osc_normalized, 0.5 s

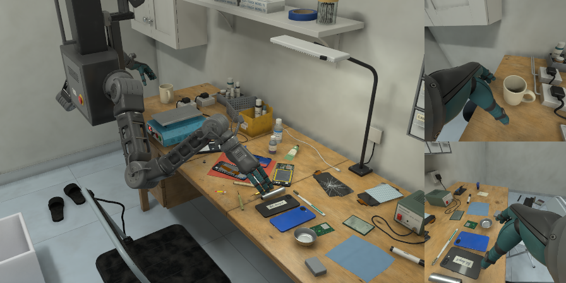R 259 -785 186, 47 -5 -88, -13 -99 -1, 96, tips 15 -12 123, 21 106 124, 4 106 125, -13 107 122. L 404 400 138, 28 -38 -88, -80 -60 0, 94, tips 15 8 124, 21 -101 126, 4 -101 125, -13 -102 122. Camera -446 -1653 929, 46 75 -48, 85 -53 -3

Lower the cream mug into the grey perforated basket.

[0.000, 0.000, 0.000, 0.000, 0.000, 0.000, -1.00, 0.000, 0.000, 0.000, 0.000, 0.000, 0.000, 0.000, 0.000, 0.000, 0.000, 0.000, 0.000, 0.418, -0.141, -0.130, 0.000, 0.000, 0.000, -0.97, 0.000, 0.000, 0.000, 0.000, 0.000, 0.000, 0.000, 0.000, 0.000, 0.000, 0.000, 0.000]
